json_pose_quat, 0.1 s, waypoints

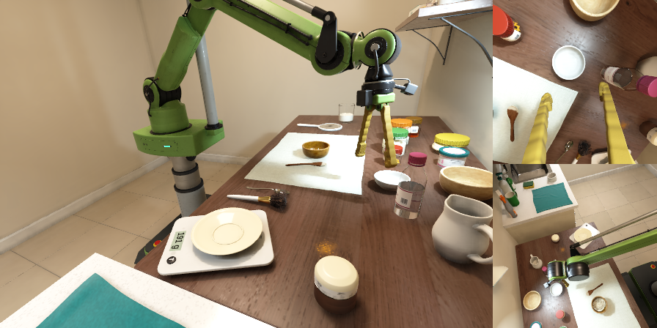R 259 886 96, 10 6 -99, 78 61 12, 96. Camera 900 858 357, -81 -43 -40, -43 90 -10
{"arm": {"position": [0.259, 0.886, 0.096], "rotation": [0.032, 0.439, 0.897, 0.051], "gripper": 0.096}}

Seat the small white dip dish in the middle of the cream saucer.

{"arm": {"position": [0.233, 0.923, 0.089], "rotation": [0.024, 0.438, 0.897, 0.047]}}
